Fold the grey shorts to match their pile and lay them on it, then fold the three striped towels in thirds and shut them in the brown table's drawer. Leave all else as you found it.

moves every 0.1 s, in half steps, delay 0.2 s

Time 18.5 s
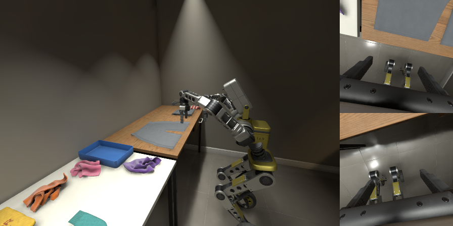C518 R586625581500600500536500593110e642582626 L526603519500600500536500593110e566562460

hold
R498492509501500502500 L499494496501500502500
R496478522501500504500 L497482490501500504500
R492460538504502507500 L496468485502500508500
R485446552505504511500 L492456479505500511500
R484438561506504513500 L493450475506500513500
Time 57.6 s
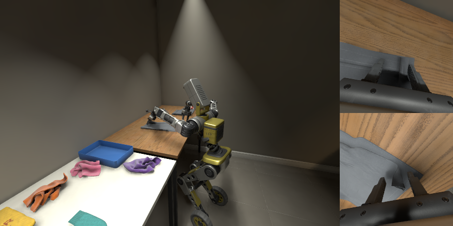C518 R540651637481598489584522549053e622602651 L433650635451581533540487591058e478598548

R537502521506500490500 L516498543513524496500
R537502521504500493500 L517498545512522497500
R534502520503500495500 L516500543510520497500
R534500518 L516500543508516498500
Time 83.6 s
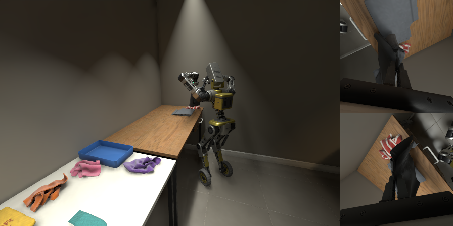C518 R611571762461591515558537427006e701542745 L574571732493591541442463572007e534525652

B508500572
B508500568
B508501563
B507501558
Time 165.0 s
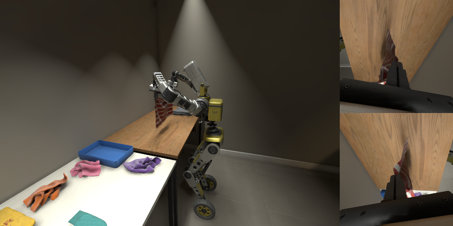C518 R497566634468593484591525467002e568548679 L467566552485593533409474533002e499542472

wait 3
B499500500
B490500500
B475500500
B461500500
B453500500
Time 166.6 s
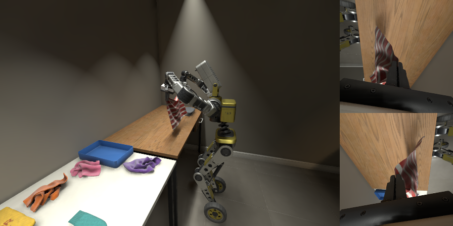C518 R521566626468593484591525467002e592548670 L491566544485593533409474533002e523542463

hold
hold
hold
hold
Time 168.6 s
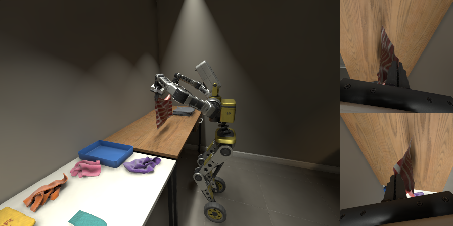C518 R496569636457589484588536469002e581552667 L466567551477589539412464531002e516544473

R442514522502500508500 L441506520504500507500
R439512521502500508500 L439508521504500507500
R434514523502500506500 L436512522502500506500
R430518526502500506500 L432514525502500506500
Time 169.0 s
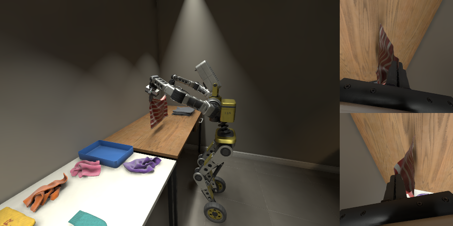C518 R484572641452586484586542470002e575553664 L454568556473586542414458530002e512545480

R430520524502502506500 L430518526502500508500
R434520523502502508500 L434520523502500508500
R445520519502500508500 L443522518502500506500
R459524516502500506500 L456524514502498506500
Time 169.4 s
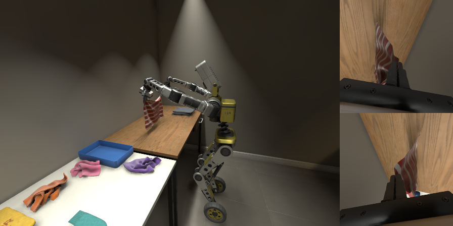C518 R469576646449585485584545470002e564555657 L439572561469585544416454530002e508548493

R477528508 L477528508
R498532499 L498530501
R523540492 L521538492
R540548487499500498500 L539546485499500498500
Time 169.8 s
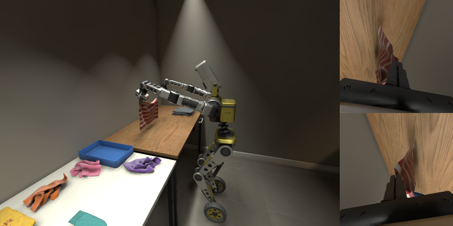C518 R460582649446583486582549471002e558558652 L430577565466583544418451529002e506552502

R546546485499500496500 L547548483501500496500
R546544485499500496500 L547546483501500496500
R546542485499500496500 L545542483499502496500e511502449
R544538486 L546538485
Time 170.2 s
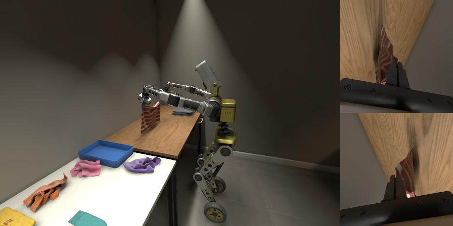C518 R466591647446583486583548471002e566562661 L437587562467583544417452529002e506555489

R543536484499500498500 L548536485499500498500
R543536484499500496500 L547538483
R544536486 L547536483499500496500
R544534486e533508520 L547536483
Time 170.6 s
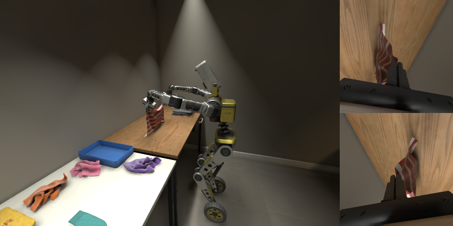C518 R476600643448584486583547470002e574566668 L447596558468584544417453529002e509556478

R543534484498498499500e530504517 L547536483
R543534484 L547536483499500498500
R542534486499500498500 L545536483
R540536487 L544538486
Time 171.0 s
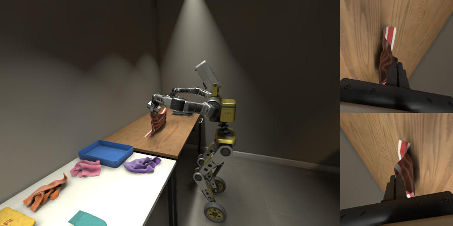C518 R487608639449585485584545470002e583568673 L458605554470585544416455529002e512559467

R539538485501500502500 L542542486501500502500
R540540487501500504500 L541542484501500504500
R538538487501500504500 L542540486501500504500
R536538488501500504500 L540542487501500504500
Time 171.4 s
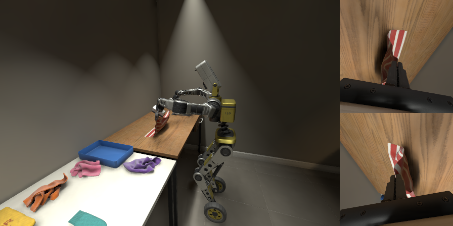C518 R496617636449585485584546470002e590571676 L468613551469585544416454529002e515562460

R536540488501500504500 L540544487501500504500
R536540488502500506500 L539544485501500504500
R536540488502500506500 L539542485502500506500e515512479
R536540486501500504500 L540542487502500506500
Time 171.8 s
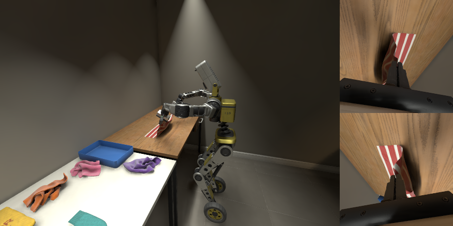C518 R503624634446583486583548471002e595574678 L476622548467583544417452529002e518565456

R537538485501500504500 L538542487501500504500
R538538487502500506500 L539544485501500504500
R538538487502500506500 L539542485504500505500
R538538487502500506500 L540542487504500507500
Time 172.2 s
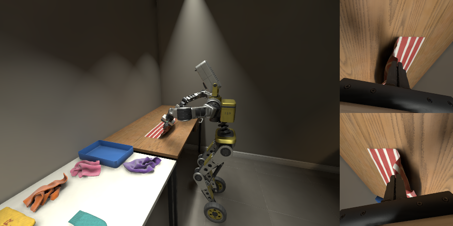C518 R511633631443581487581552471002e600578679 L484631545464582545419448528002e521569452

R536538488504500507500 L540542487502502508500
R536538488504500507500 L540542487502500508500
R538538487502500508500 L537542485502500508500
R536536488502500508500 L538540487502500508500
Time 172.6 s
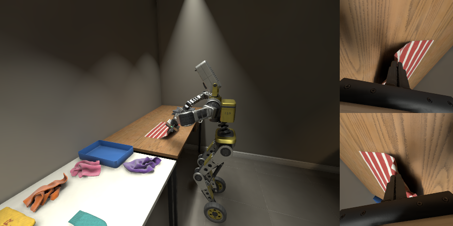C518 R519641628439579489578556473002e606582679 L493640541460579547422444528002e524575447

R530530490502500506500 L530532490502500506500
R521522492501500504500e506506498 L521522492502500506500
R509512495 L511512495e509514493
Le506512498
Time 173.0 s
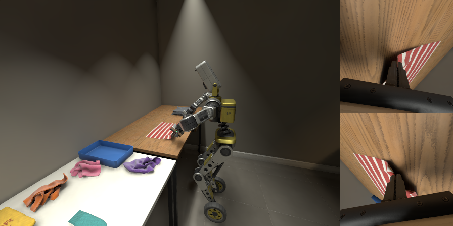C518 R527649625435575490575561473002e611586679 L502649538456575549425439526002e527582444

R500500500
hold
hold
hold
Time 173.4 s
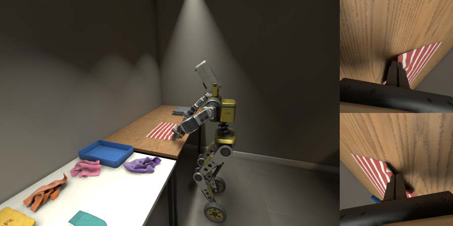C518 R528650624435575490575561474002e611586679 L503650538455575549426438526002e528583444

R500500500501500502516 L500500500500500500516
hold
R500500500500500500500
hold
hold
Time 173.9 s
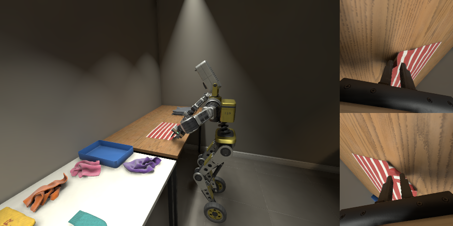C518 R528650624434575490574562474018e611586679 L503650538455575549426438526018e528583444

hold
R510496506496498495500 L506500490500502494500
R519492509493498489500 L511498480501504487500
R524486510487498485500 L515492473500506479500
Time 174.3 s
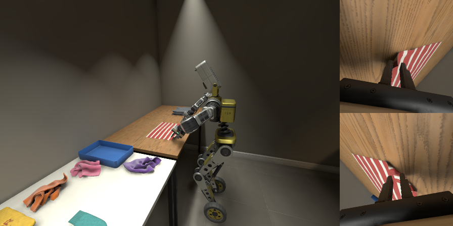C518 R528650624435575490575561474018e611586679 L503650538456575549425439526018e528583444

R521482509486498479500 L513486473499508475500
R512476505492504477500 L505480480494508479500
R502474501499510475500 L498476484487506483500
R497476497503512472500 L492472488486504485500
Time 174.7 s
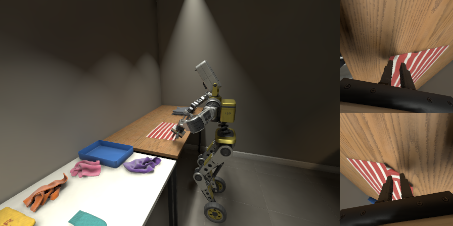C518 R533646627447583483583547469018e617582680 L505647532471582549418452531018e536579438

R493476496503514472500 L491468490486504485500
R493478496503514474500 L492466494486506485500
R493480496503514474500 L493464498484510486500
R490482494502514477500 L490464501482514488500
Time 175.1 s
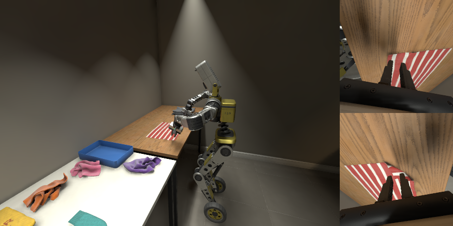C518 R532641626461591488587532462018e608580680 L504641530481589542415464538018e534577439

R490484492503516481500e448478492 L488464501481518491500e465468532
R490486492503516482500 L486464502481522493500e466464534
R488486493505516480500 L482464503481522493500
R485486490503516481500 L478464504481522493500
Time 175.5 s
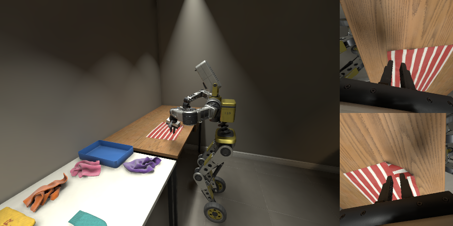C518 R530637625476597494586518452018e596576678 L501633530493595530418477552018e528571444

R484488488503516482500 L476462504479522493500
R484490488503516482500 L475460507479522493500
R484492488503514482500 L474460509481520493500
R487494489502512485500 L477468506486516494500
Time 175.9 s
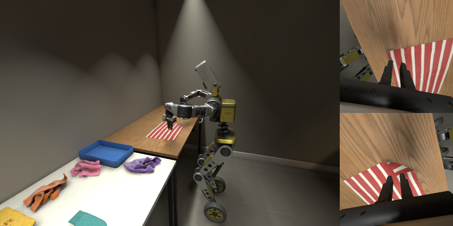C518 R526634622491600498581506441018e582572673 L496624531503599514429492570018e519563455

R492496492501510489500 L483478505489512497500
R495498495 L492488502
L498496501498502501500
hold
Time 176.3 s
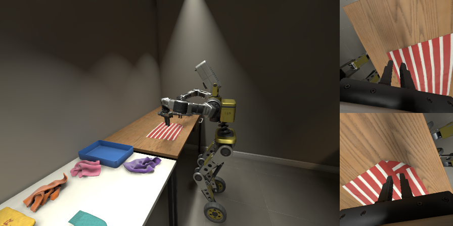C518 R524633620500600500577500436018e577571670 L492619532507600506435500576018e515560462

hold
R497506490502500499482
R494512479
R491522467
R489528461
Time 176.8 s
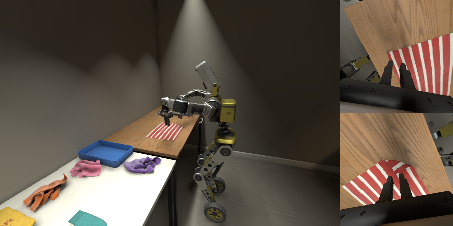C518 R524634619500600500577500436001e575571669 L492618532506600505436500577018e515559462

R490534465
R494536471
R497538480
R499538488
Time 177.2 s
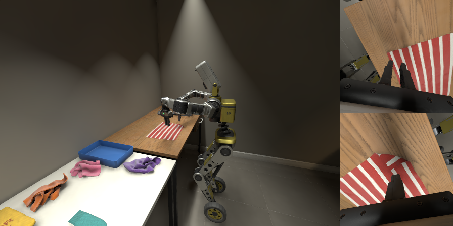C518 R522641611500600501577500436000e567575664 L492618532506600505436500577018e515559462

R498540494
R501542498e495514495
R502536501
R501526502
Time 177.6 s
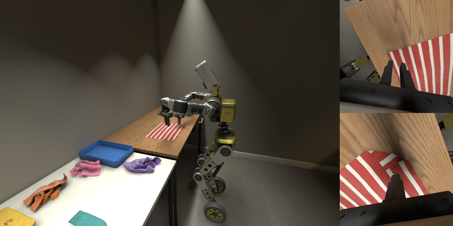C518 R521650609500600501577500436000e565579663 L492618532506600505436500577018e515559462

R500516500
hold
hold
R500498500
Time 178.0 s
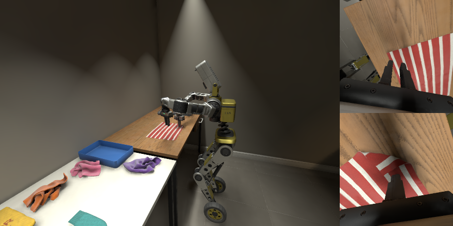C518 R521655609500600501577500436000e565580663 L492619532506600505436500577018e515559462

hold
hold
hold
R500498500
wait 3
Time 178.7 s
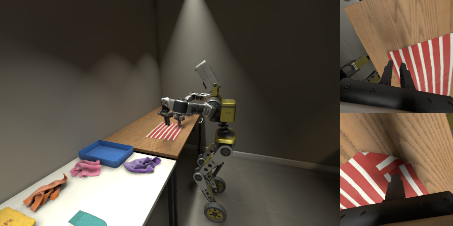C518 R521654609500600501577500436000e565580663 L492618532506600505436500576018e515559462

R502500508
R506500515
R513502523
R516502529498500499500
R519502530
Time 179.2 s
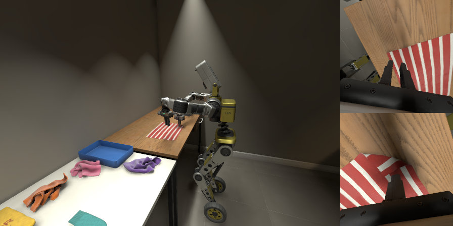C518 R522654610500600501577500436000e566580664 L492618532506600505436500577018e515559462

R520500528
R521500525
R523500525
R527500524
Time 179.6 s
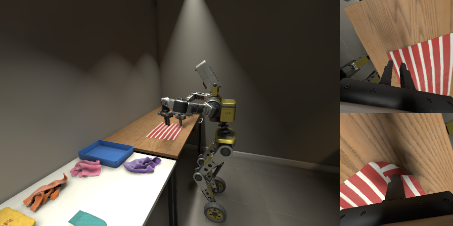C518 R526654617501600499577499436000e573580668 L492618532506600505436500577018e515559462

R529500521
R531500521
R531500521
R533500520
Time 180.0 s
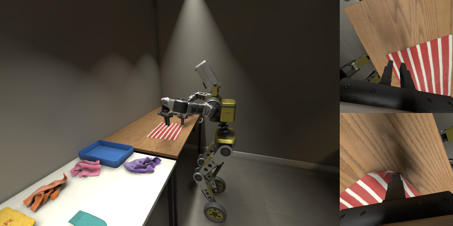C518 R532654622500600499577499436000e580580672 L492618532506600505436500577018e515559462

R534500518
R534500518
R531500516
R527500513
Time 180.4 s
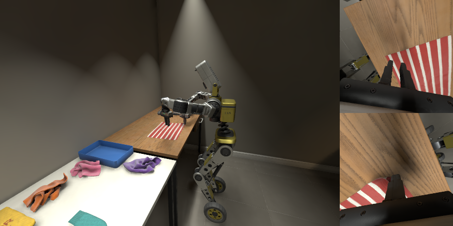C518 R539654626500600499577499436000e588580676 L492618532506600505436500577018e515559462

R522496511
R517484510
R515472508
R510464508
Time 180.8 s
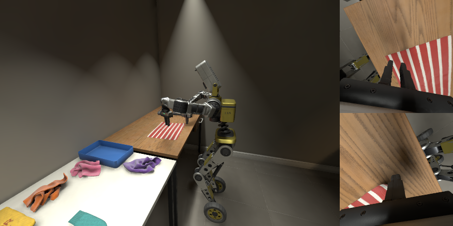C518 R545654629500600500577499436000e595580678 L492618532506600505436500576018e515559462

R505460505e513480503 Le500502500
R502462501
R500464500
R500466500
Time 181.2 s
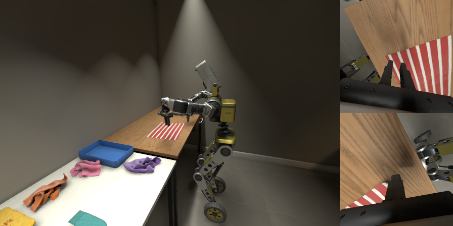C518 R548647630500600500577499436000e599577679 L492618532506600505436500577018e515559462

R500466500
R498466499
R496466499
R495466497
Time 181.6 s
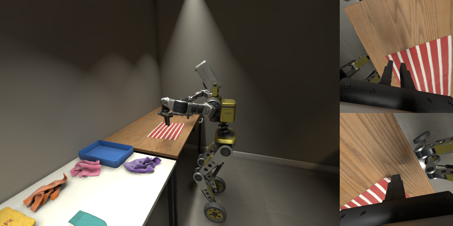C518 R548639630500600500577499436000e600574679 L492618532506600505436500577018e515560462

R495466497
R495472497
R495480497
R498490499
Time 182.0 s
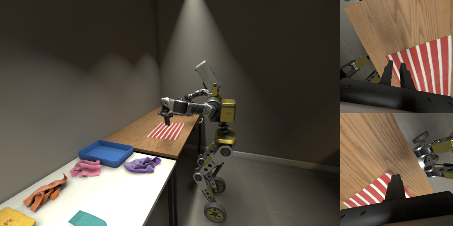C518 R547631630500600500577499436000e600572678 L492618532506600505436500576018e515560462

hold
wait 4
R500502500
hold
hold
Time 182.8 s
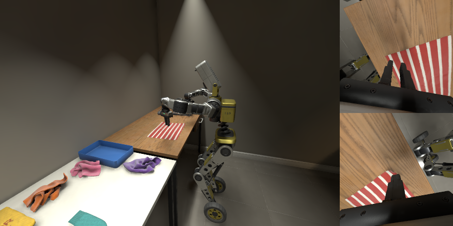C518 R546628630501600500577499436000e599571678 L492618532506600505436500577018e515560462

hold
B500500498
B500500491
B500500481
B500500471
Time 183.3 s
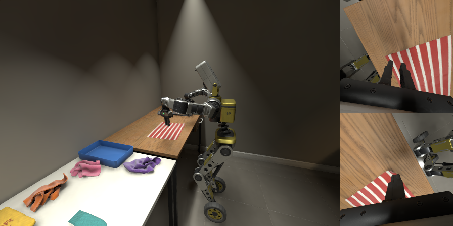C518 R546629630501600500576499436000e599571678 L492618532506600505436500577018e515560462

R502500501 L501500502 B500500462
B500500453
L501500502 B500500445
B500500439
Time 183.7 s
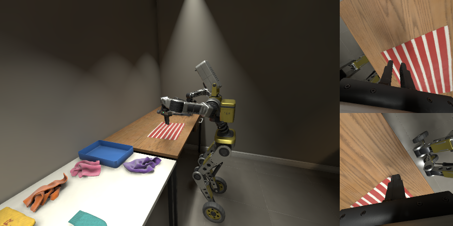C518 R553629634501600500571499429000e610571678 L491619542507600505442500582018e508560470

B500500433
L501500502 B500500428
B500500424
B500500422
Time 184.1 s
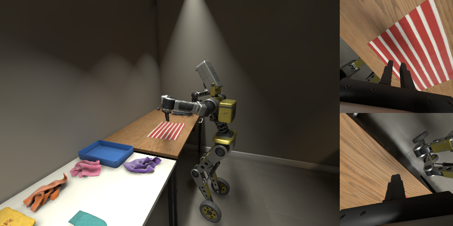C518 R570629643500600499557499418000e634571675 L492619563508600503458500591018e495560490

B500500421
B500500421
B500500422
B500500424
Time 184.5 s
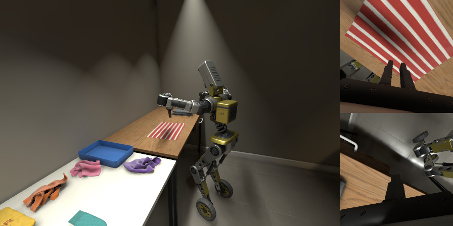C518 R596629649500600499533499406000e670571662 L500619593508600501484500599018e483560525

B500500428
B500500434
B500500440
R500500500 B500500447
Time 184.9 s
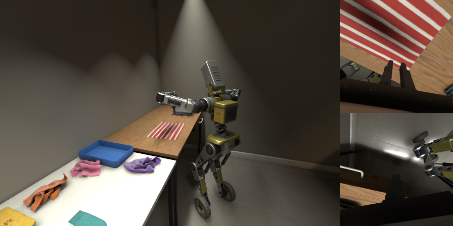C518 R617629649500600499513499401000e689571649 L511619614508600499504500600018e481560547

B500500455
L498500499 B500500463
B500500472
R498500501 B500500482
